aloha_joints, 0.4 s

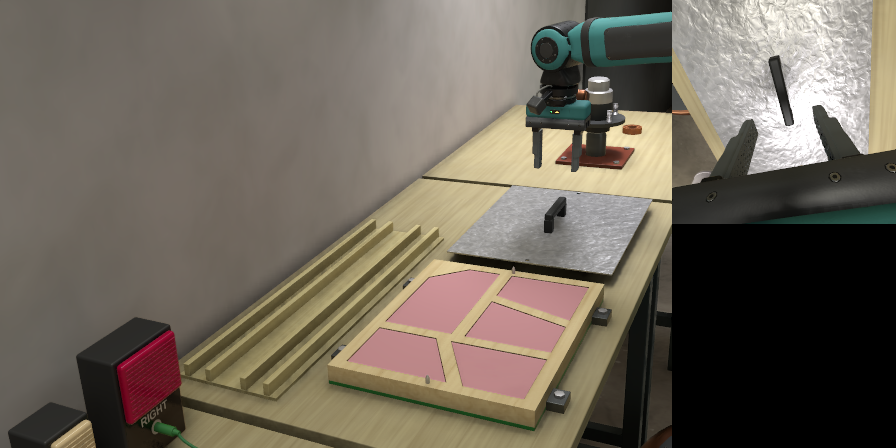R joints 24 -14 113 0 81 71, 472 -184 142, 1 -1 -100, 100 -9 1, 60. Base. Camera 220 1420 646, 38 -85 -36, -92 -39 -6
[0.418, -0.248, 1.965, -0.005, 1.415, 1.248, 0.55, 0.000, 0.000, 0.000]

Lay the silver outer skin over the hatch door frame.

[0.418, -0.232, 2.066, 0.001, 1.310, 1.247, 0.36, 0.000, 0.000, 0.000]
